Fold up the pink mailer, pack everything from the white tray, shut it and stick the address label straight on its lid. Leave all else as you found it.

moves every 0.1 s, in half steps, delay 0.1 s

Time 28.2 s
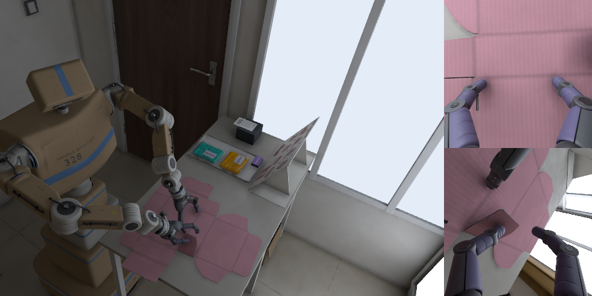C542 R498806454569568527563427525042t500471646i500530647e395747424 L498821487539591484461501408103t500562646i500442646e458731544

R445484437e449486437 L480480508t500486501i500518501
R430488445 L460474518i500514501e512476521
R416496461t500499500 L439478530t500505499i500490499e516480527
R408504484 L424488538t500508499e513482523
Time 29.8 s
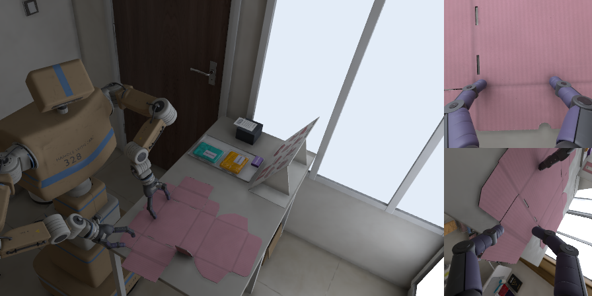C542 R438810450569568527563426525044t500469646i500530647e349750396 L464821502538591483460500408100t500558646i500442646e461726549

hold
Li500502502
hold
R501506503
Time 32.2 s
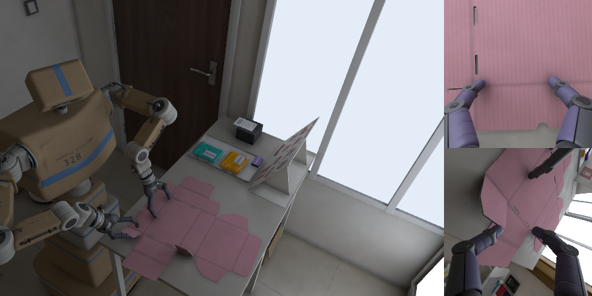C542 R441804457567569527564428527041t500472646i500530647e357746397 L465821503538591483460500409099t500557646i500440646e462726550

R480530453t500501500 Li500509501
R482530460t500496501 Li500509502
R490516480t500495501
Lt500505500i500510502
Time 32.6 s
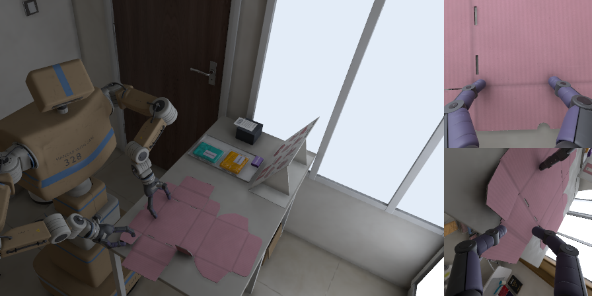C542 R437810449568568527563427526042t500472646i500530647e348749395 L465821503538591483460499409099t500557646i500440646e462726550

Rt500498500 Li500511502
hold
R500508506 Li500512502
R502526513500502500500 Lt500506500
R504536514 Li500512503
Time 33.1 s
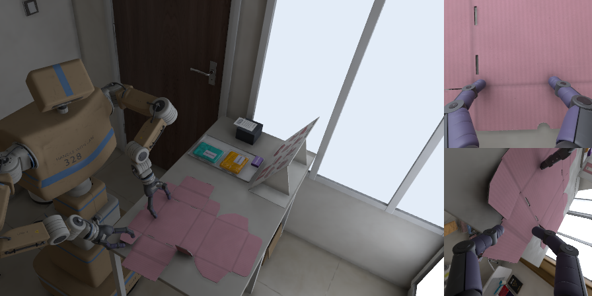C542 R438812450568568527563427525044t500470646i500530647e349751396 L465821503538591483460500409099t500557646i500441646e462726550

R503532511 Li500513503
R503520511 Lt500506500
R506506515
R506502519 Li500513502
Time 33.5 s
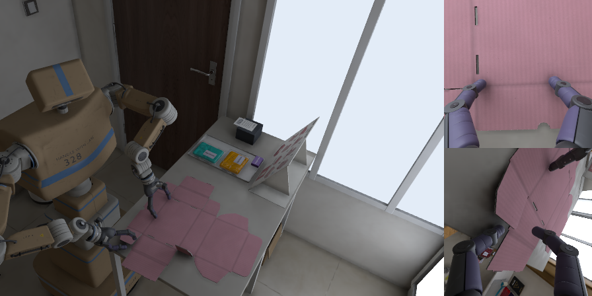C542 R438817452568568527563427525042t500472646i500530647e351755397 L465821503538591483460500408099t500557646i500441647e462726550

R506500519t500497501 Lt500507500i500514502
R504500514
R502500507t500496501
R501496504t500495501 Li500514502
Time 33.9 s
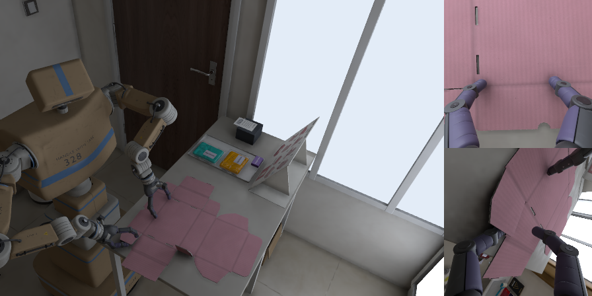C542 R440817455568568527563427525041t500472646i500530647e353755398 L465821503538591483460500408099t500558646i500442647e462726550

R501490504e506490500
R501480504t500495501e507484498
R501472504e507482498
R504464508t500501500 Li500514502
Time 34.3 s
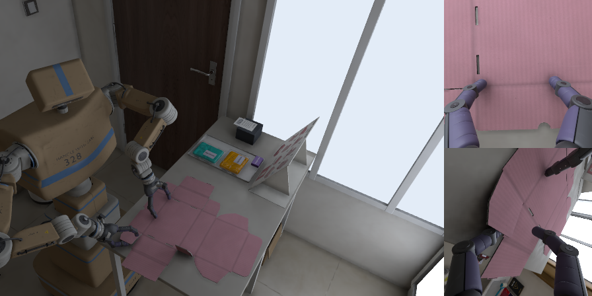C542 R440815455568568527563427525046t500467647i500530647e354753397 L465821503538591483460500408099t500558646i500442646e462726550

R506458515t500502499
R508458520t500503499 Lt500507499i500515502
R512460527t500503499
R506470515
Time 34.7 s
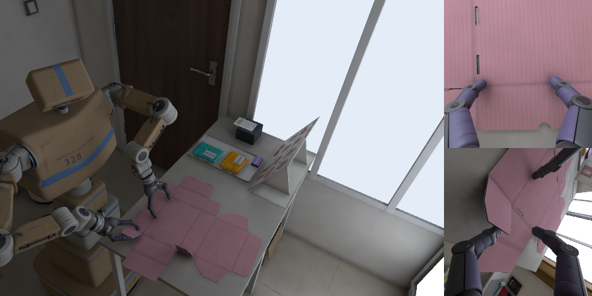C542 R441807458568568527563427525045t500468646i500530647e359748398 L465821503538591483460500408099t500558646i500442646e462726550

R492488485t500503500 Lt500506499
R480510460
R477530450t500502500
R480532458t500501500 Lt500505500
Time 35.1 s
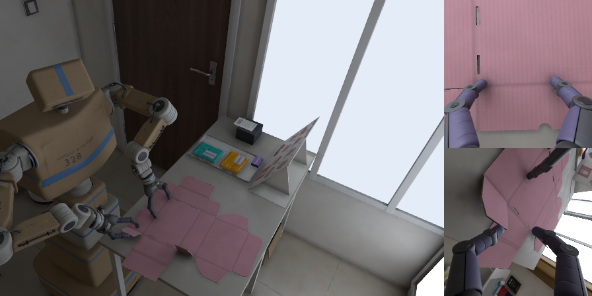C542 R439806454568568527563427525043t500471646i500530647e352749396 L465821503538591484460500408100t500559646i500442646e461726549

R490518480t500499500
Lt500504500
hold
Li500515502
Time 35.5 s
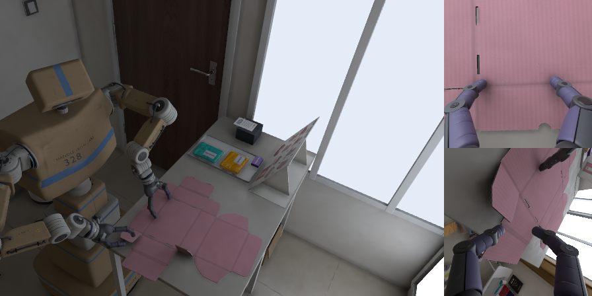C542 R438810450568568527563427525043t500470646i500530647e349750396 L465821503538591484460500408100t500559646i500442646e461726549

R501512503 Lt500504500
R503536505
R507540517e516524508 Lt500503500
R514522534e534516511
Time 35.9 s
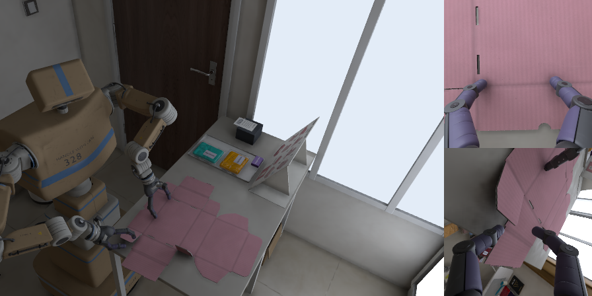C542 R438816452568568527563427525043t500470646i500530647e350753397 L465821503538591484460500408100t500559646i500442646e461726550

R516504541e540508511
R515492539 Li500516502
R511480531 Lt500502500
R509466522
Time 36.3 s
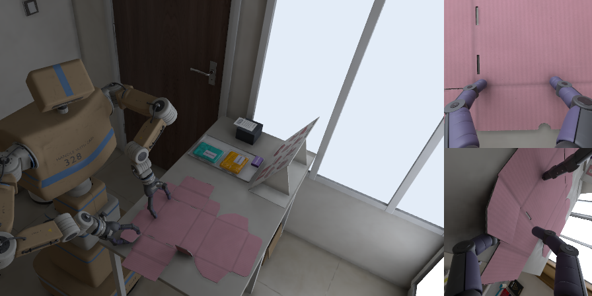C542 R441815459568568527563427525043t500470646i500530647e358754399 L465821503538591484460500408100t500559646i500442646e461726549

R509458522
R513456532 Lt500502501
R518460542
R521468551 Lt500501501
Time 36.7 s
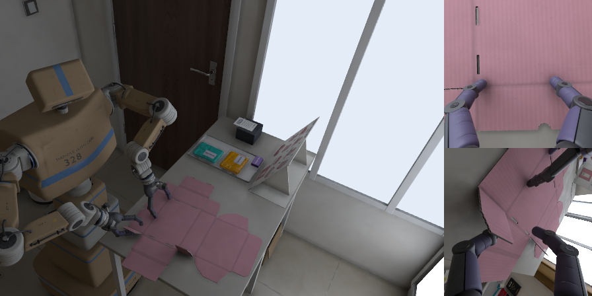C542 R444807465568568527563427525045t500468646i500530647e366749401 L465821503538591484460500408100t500558646i500442646e461726549

R523482556 Li500517502
R523498556
R521508551e552504534
R517518544t500502500e540510530
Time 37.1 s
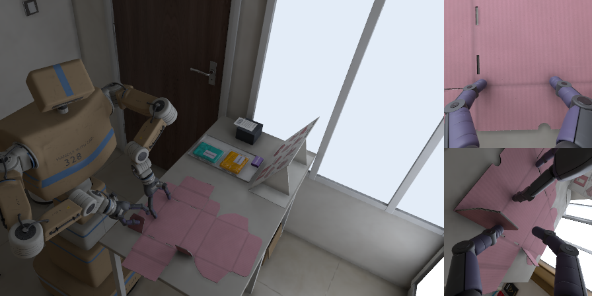C542 R449806477568568527563427525044t500469646i500530647e378749408 L465821503538591483460500408100t500558646i500442646e461726549

R511516529
R505510516 Lt500500501
R496498494
R486486472 Li500518502
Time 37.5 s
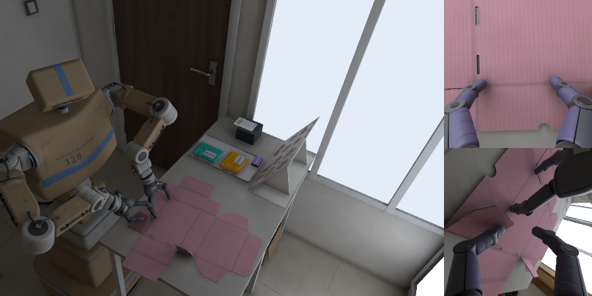C542 R451808480568568527563427525043t500471646i500530647e381750410 L465821503538591483460500408100t500558646i500442646e461726549

R481476456
R479470449
R484464446t500499500
R492454447
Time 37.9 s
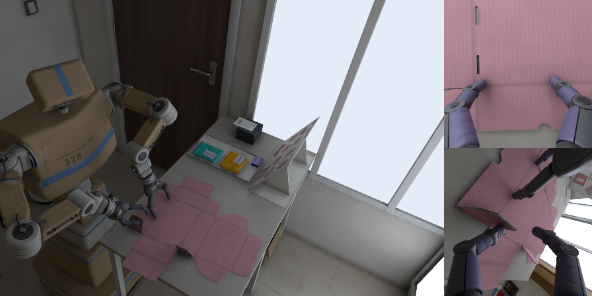C542 R447802470568568527563427525043t500471646i500530647e372746403 L465821503538591483460500408100t500558646i500442646e461726549

R501452454
R504458463
R503472478 Lt500499500
Li500519502
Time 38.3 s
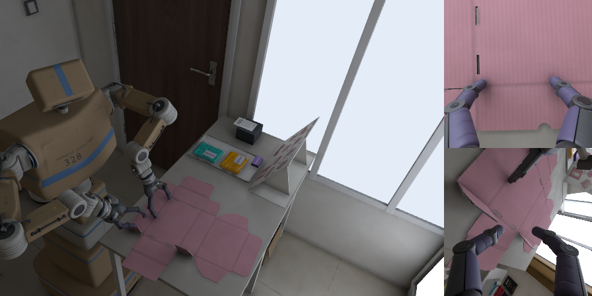C542 R447794462568568527563427525043t500470646i500530647e366740400 L465821503538591483460500408100t500558646i500442646e461726550

hold
Lt500499501
hold
R509498505503504503500t500488500i500511500 L496514501t500488501i500517501
R524498510510508508500t500479500i500521500 L497498503i500514500
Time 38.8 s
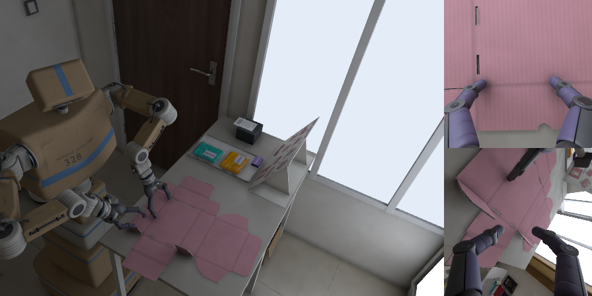C542 R447794462568568527564427525044t500470646i500530647e367740400 L465821503538591484460500408100t500558646i500442647e461726549

R544498519518514515500e544488521 L506478508499496504500t500488500i500513500
R561498527528522522500 L520456515494494504500t500492500i500512500
R570502530533528528500 L538452519489488507500t500497500i500511500
R572512524535530528500 L558466517484480511500t500497500i500505500
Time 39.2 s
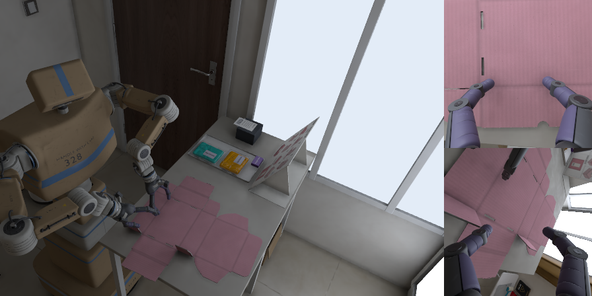C542 R458794465563572530575434504084t500449646i500550647e378738407 L468816504536592483463497407073t500546646i500457647e465721556

R571522515533530528500 L571478513480476515500t500495500i500505500
R567536508530530529500 L578482511478474516500t500492500i500504500
R566542503528530528500 L578484511478472516500t500496500i500511499
R565546501528530528500 L578484513478474516500t500482497i500531492
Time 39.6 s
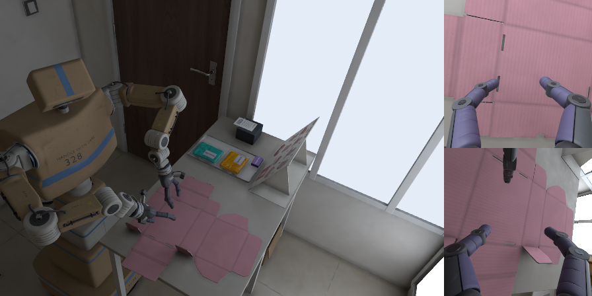C542 R473801468553577536585455472085t500449646i500551647e391742418 L483811507530592475482480404060t500540646i500463647e471722573

R558548498525528525500 L576484513478474514500t500496499i500506499
R545550498520524522500 L577484511477474513500t500499500i500493501
R528550497515516513500 L577484511476472515500
R511550497506508506500 L576484513478474516500i500489502
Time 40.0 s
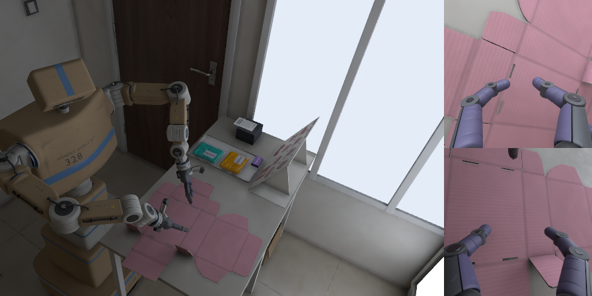C542 R485811468545580541584478451085t500449646i500551647e400747432 L500808509525591466504464407045t500534645i500472646e474725584

R503546499 L577484511478474514500
R498534499 L572490511481476513500
R496526499 L566500516484480509500
R494532498 L556516521490488505500
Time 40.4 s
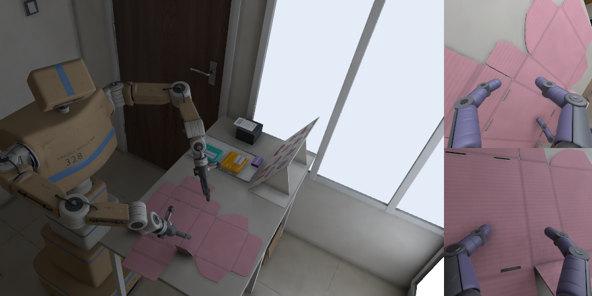C542 R486819468544579542584481448085t500449646i500551647e402750436 L517806511522588457525452416053t500536646i500465647e475730588

R494536498 L547522522495494503500
R497540497t500498501 L534522518
R499540497t500496501 L520516511
R498498499500500500500t500497502i500498500 L495494496500500500500
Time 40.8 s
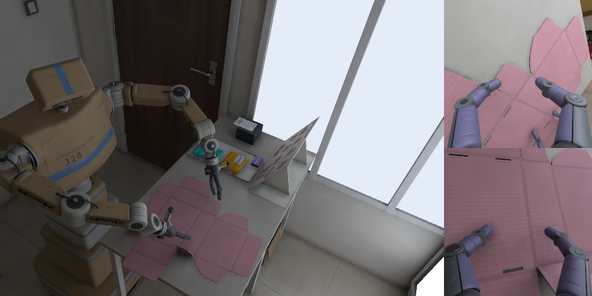C542 R486819468542579544584484448082t500452645i500551647e403750439 L526810515522587455530450418053t500536646i500465647e475734586

R498498499499500497500
R502496501
Rt500501500
hold
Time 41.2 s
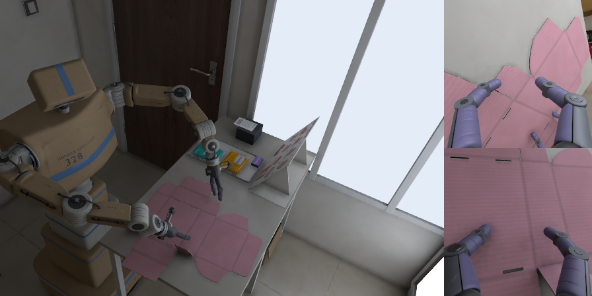C542 R486819468542579545584485448083t500449647i500549647e402750437 L525810514522587455530450418053t500536646i500465647e475733587

R496500499t500498500i500503500
R496502499499504502500t500498500
R497504497501508509500 L498500499
R496506499504510514500
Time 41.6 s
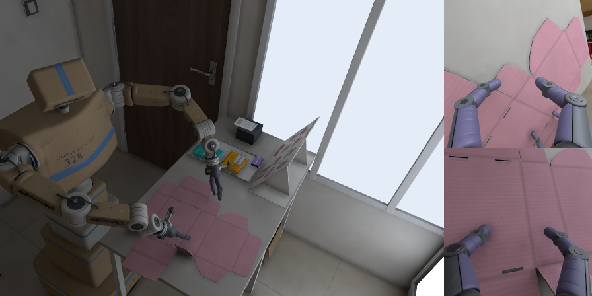C542 R486819468542579545583487446086t500448646i500551647e403749440 L525809515522587455530450418053t500536646i500465647e475733587

R496506499505512516500t500498499 L499500502
R498506499504512514500 L501500503
R498508499500508506500 L501502503501500498500
R494512500499504502500 L500500500
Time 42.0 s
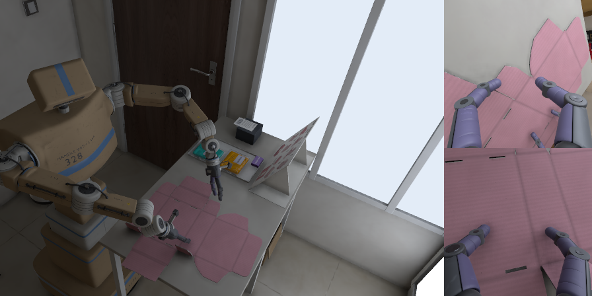C542 R487821468536582545580498440089t500446645i500552647e407749452 L526810515522587455530450419053t500536646i500465647e475733587

R494518500 L500500500
R494522500t500501501 L500500500
R494526500t500502501 L500502500
hold
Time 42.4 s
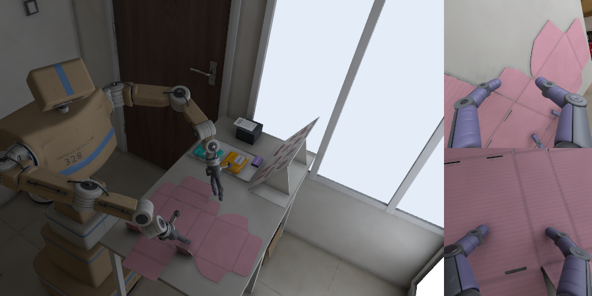C542 R487821468536581546579499439090t500445645i500552646e407750452 L526811515523586455529450418053t500536646i500465647e475734586

Rt500503502
Rt500504502
hold
Rt500504502
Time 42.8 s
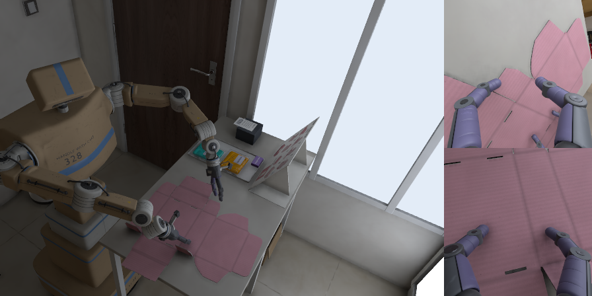C542 R487821468536581546580499440090t500446646i500552646e407750452 L526811515523587455529450418053t500536646i500465647e475734586

Rt500504502i500500501
L499496497
Rt500504501
Rt500504501i500499501 L497496497
hold
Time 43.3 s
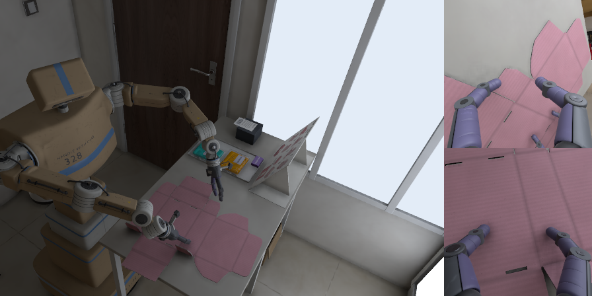C542 R487821468535581547580500440089t500447646i500553646e407750452 L526811515523587455529450418053t500536646i500465647e475734586

Rt500505501
Ri500498501
L498508499
L499526497500502500500
L497534497
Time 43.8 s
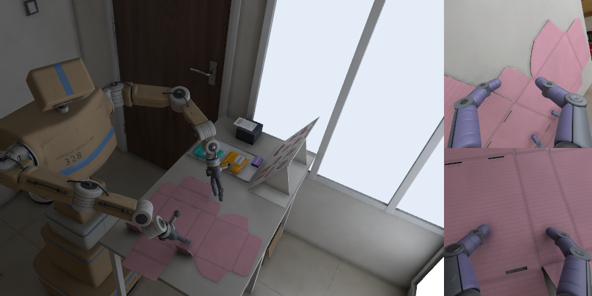C542 R487821468535581546580500440089t500447646i500553646e407750452 L526812515523587455529450418053t500536646i500465647e475735585

L497530495
Rt500506501 L494518492
Ri500498501 L492506485
L489500482
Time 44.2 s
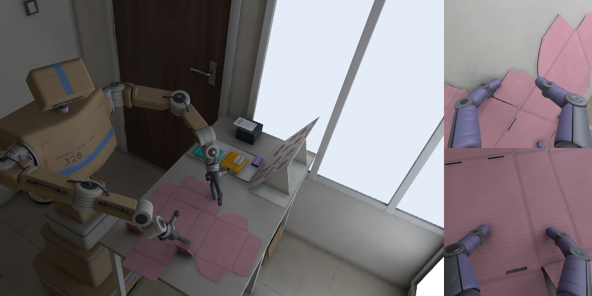C542 R487821468536581546580499440089t500447646i500553646e407750452 L526818513522587455529450418052t500536646i500467646e475738583

Ri500497501 L488500479i500498500
R496528501 L488502479i500499501
Rt500507500 Li500501501
Ri500497501 L486500485
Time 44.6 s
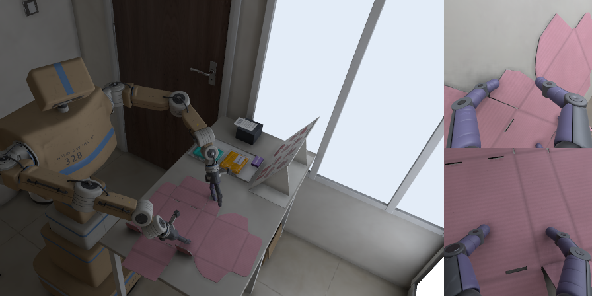C542 R487821468536581546580499440089t500447646i500553647e407750452 L526817512523587456528451417057t500536646i500462646e475738581

L486494485i500504501
Rt500508501i500497501 L485484482i500505501
L484474480i500507500
Rt500509502 L482464477i500511500
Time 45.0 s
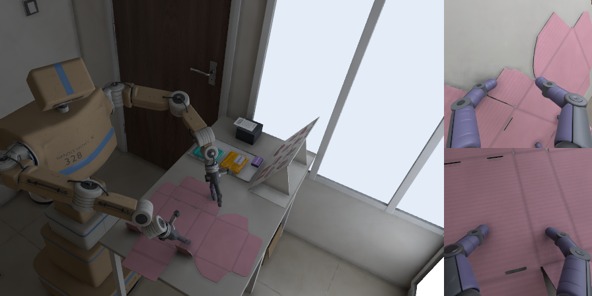C542 R487821468536581546580499439089t500446645i500552646e407750452 L525816511523587457527451417063t500536646i500455648e475736581

Rt500510502 L484458473i500516499
L480458466i500520499
Rt500510502 L476462458i500523498
L484472473i500525497
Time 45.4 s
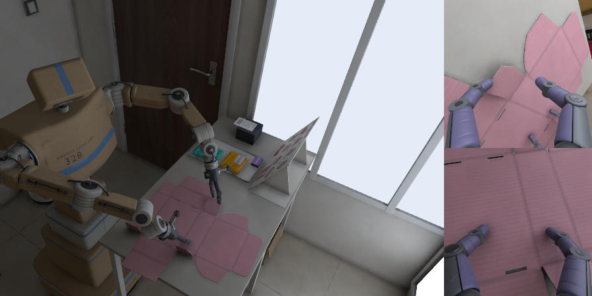C542 R487821468536581546580499440089t500446646i500552646e407750452 L524808509524587457527452417067t500536646i500452647e474731579

L497492503i500526497
Rt500510501 L513516530i500524497
Rt500509501i500495502 L521534545i500517498
L516528539i500495501
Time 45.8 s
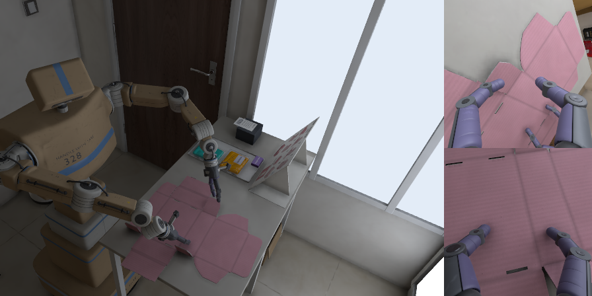C542 R486821467536581546580500439089t500447646i500553646e407750452 L525808511522587456528451417042t500536646i500477644e475733584

Ri500495502 L506512519i500488502
Li500486502
Ri500495501
hold
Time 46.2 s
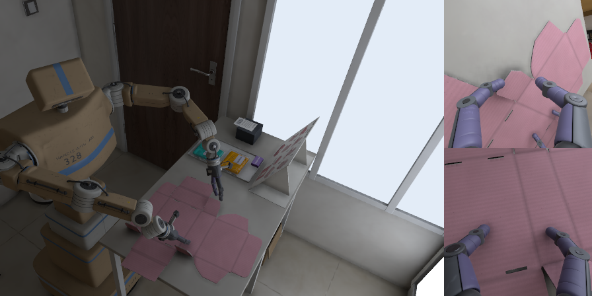C542 R486821467536581546579499439089t500447646i500552647e407750452 L526810515522587455528450418051t500536646i500468646e475734586

Rt500511501
Ri500495501
Rt500511500 L500500500
hold
Rt500512500
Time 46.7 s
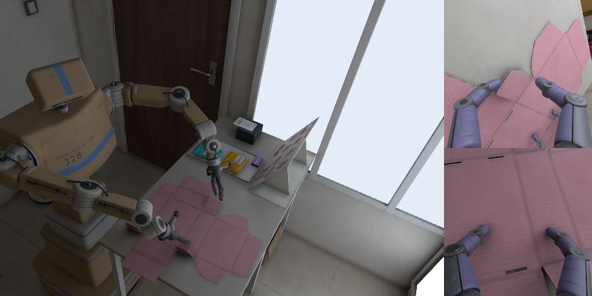C542 R486821467536581546579499439089t500446646i500552647e407750452 L527811515522587455528450418053t500536646i500466646e475734586

L500498500
Ri500495501
Rt500513501 L498504499
L497520495
L497534491
Rt500513501 L497534491
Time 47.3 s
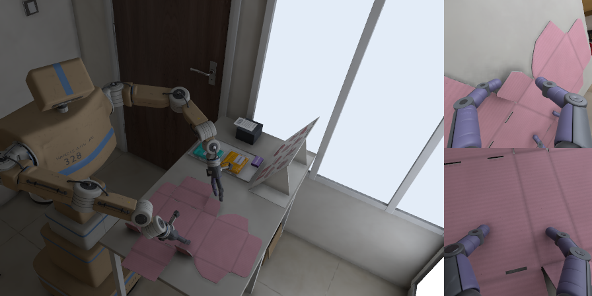C542 R486821467536581546579499439089t500446646i500552646e407750452 L527814515522587455529450418053t500536646i500466646e475736584

Rt500514501 L496526492
L493512489
L491504484
Ri500494502 L491502482i500498501
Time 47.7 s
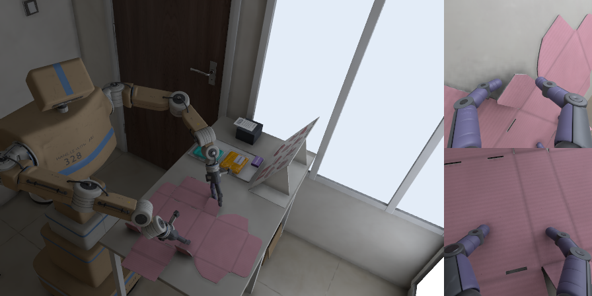C542 R486821467536581546579499439089t500447646i500553646e407750452 L526818512522587455529450418052t500536646i500467646e475739582

Rt500514502 L492500485
L494500492i500497501
Rt500515502 L497500497i500496501
Ri500493501 L499494497i500496501
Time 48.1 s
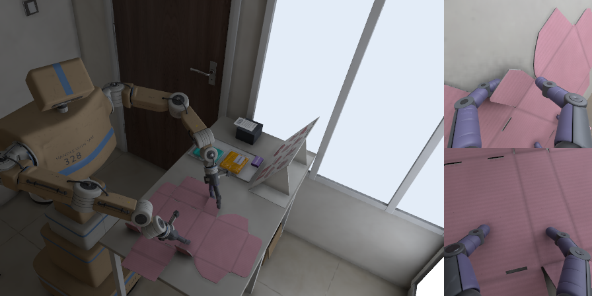C542 R486821467536581546579499439089t500447646i500553647e407750452 L525818510522587455528450418052t500536646i500467646e475739581

L497486497i500495501
Ri500492501 L496476494i500496501
Rt500514500 L494466492i500501500
L494460485
